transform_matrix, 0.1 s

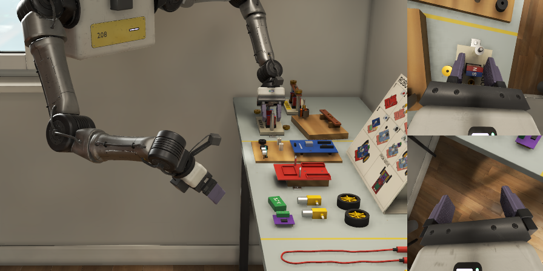R 596 -153 906, 6 66 -74, 99 -15 -5, 94. L 316 478 875, 45 -46 -77, -72 -70 0, 39. Base. Camera 1554 -1152 1557, -65 68 -35, 72 69 0
right matrix: 0.145 0.988 0.061 0.596 0.732 -0.149 0.665 -0.153 0.666 -0.052 -0.745 0.906; gripper: 0.094
left matrix: 0.535 -0.716 0.448 0.316 -0.547 -0.698 -0.463 0.478 0.644 0.003 -0.765 0.875; gripper: 0.039
base: 0.000 0.000 0.000

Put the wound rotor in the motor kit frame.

right matrix: 0.145 0.988 0.061 0.596 0.732 -0.149 0.665 -0.153 0.665 -0.052 -0.745 0.906
left matrix: 0.535 -0.717 0.448 0.315 -0.547 -0.697 -0.463 0.479 0.644 0.003 -0.765 0.884
